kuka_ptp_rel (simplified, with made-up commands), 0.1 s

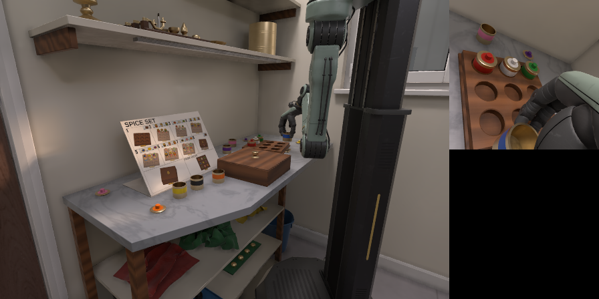R joints 98 -2 135 20 -101 -25, 108 -395 125, -1 0 -100, 44 -90 -1, 44, tips 20 24 148, 31 87 150, 8 88 150, -13 50 70. Torso joints 665. Base. Camera 383 941 402, 6 -96 -27, -100 -6 0

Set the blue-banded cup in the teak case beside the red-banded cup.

PTP_REL {A1 -4.40, A2 1.56, A3 -1.50, A4 -3.40, A5 0.83, A6 4.35}
GRIP(29.3)
